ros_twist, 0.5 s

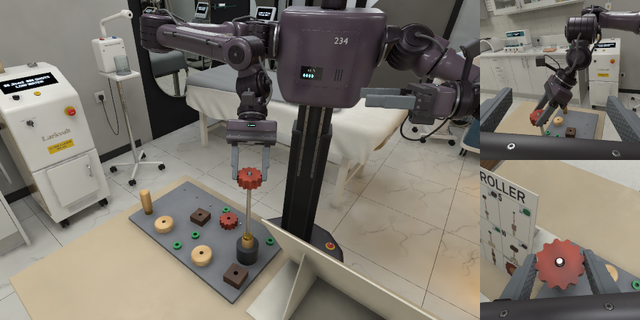R 523 -130 1084, 66 13 -74, 19 -98 0, 54. L 449 84 1259, -4 -100 -7, -98 6 -21, 110. Base. Camera 1015 -24 1448, -81 -21 -54, -26 97 1

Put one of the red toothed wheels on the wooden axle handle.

right_twist: {linear: {x: 0.000, y: 0.000, z: -0.171}, angular: {x: 0.00, y: 0.00, z: 0.00}}
right_gripper: {position: 0.044}
left_twist: {linear: {x: 0.000, y: 0.000, z: 0.000}, angular: {x: 0.00, y: 0.00, z: 0.00}}
left_gripper: {position: 0.110}
cmd_vel: {linear: {x: 0.000, y: 0.000}, angular: {z: 0.000}}
